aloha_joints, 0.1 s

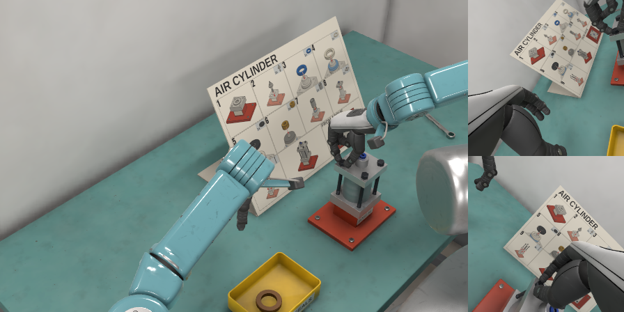R joints 148 29 -110 113 88 -65 73, 533 -68 169, -1 0 -100, 98 21 -1, 1, tips 16 36 124, 16 58 125, 7 45 63. L joints 117 54 -73 120 80 -85 50, 525 189 172, 0 0 -100, -96 28 0, 57, tips 15 -10 124, 21 -83 126, 4 -83 125. Torso joints 149. Base. Camera -159 616 1005, 64 -40 -66, -52 -85 0
[2.041, 0.946, -1.271, 2.100, 1.391, -1.490, 0.874, 0.60, 0.015, -0.010, 0.124, 0.021, -0.083, 0.126, 0.004, -0.083, 0.125, 2.577, 0.510, -1.922, 1.967, 1.544, -1.133, 1.275, 0.01, 0.016, 0.036, 0.124, 0.016, 0.058, 0.125, 0.007, 0.045, 0.063, 0.149, 0.000, 0.000, 0.000]

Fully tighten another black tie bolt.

[2.041, 0.944, -1.271, 2.099, 1.391, -1.490, 0.874, 0.61, 0.015, -0.010, 0.124, 0.021, -0.083, 0.126, 0.004, -0.083, 0.125, 2.645, 0.324, -1.980, 1.893, 1.601, -1.353, 1.756, 0.00, 0.017, 0.048, 0.120, 0.018, 0.046, 0.120, 0.007, 0.045, 0.063, 0.149, 0.000, 0.000, 0.000]
